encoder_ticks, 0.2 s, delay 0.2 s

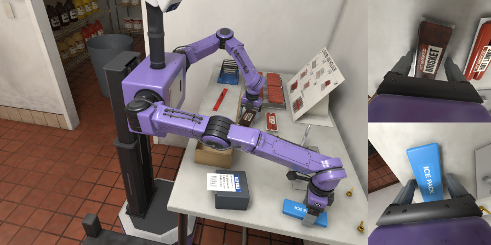R joints 99 12 23 25 2 -91 34, 688 -321 18, 0 0 -100, 15 99 0, 80. L joints 114 49 57 114 -56 -84 -19, 458 192 17, 0 0 -100, 98 -21 -1, 80. Torso joints 724. Base. Camera 406 -918 774, -20 78 -60, 97 26 1
3179,2190,2311,2334,2066,1012,2432,80,3347,2604,2696,3341,1408,1088,1832,80,724,0,0,2048

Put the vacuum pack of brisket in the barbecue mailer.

3165,2185,2313,2313,2071,1004,2431,47,3343,2602,2693,3339,1402,1094,1829,48,724,0,0,2048
